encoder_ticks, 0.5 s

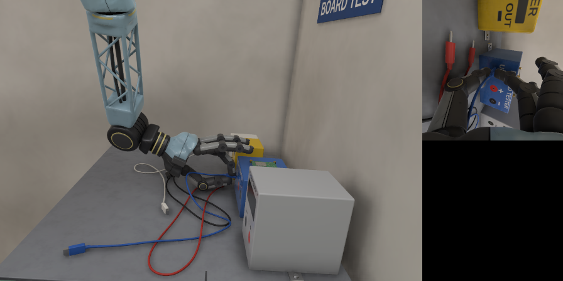R joints 23 79 29 95 -156 70 149, 900 -127 49, 79 -47 -39, 33 -21 92, 1, tips 0 -13 175, 30 94 176, 0 12 176, -30 94 176. Torso joints 682. Camera 413 -744 378, 55 79 -29, 83 -55 7
2308,2952,2376,3133,268,2843,3749,1,0,-13,175,30,94,176,0,12,176,-30,94,176,682

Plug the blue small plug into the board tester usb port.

2310,2946,2378,3146,275,2840,3747,0,0,-2,170,30,94,176,0,-8,169,-30,94,176,682
